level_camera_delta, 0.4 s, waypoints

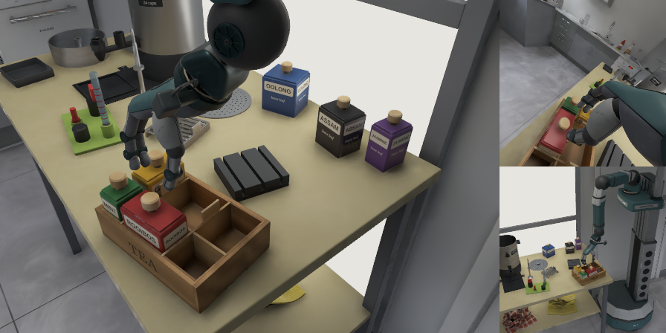R -127 327 412, -16 98 -14, -72 -2 69, 47, tips 15 15 124, 24 77 125, 7 77 125. Camera 473, 0 62 79, 100 1 0

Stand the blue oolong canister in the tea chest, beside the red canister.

R572489646522504487501t500500500i500500500
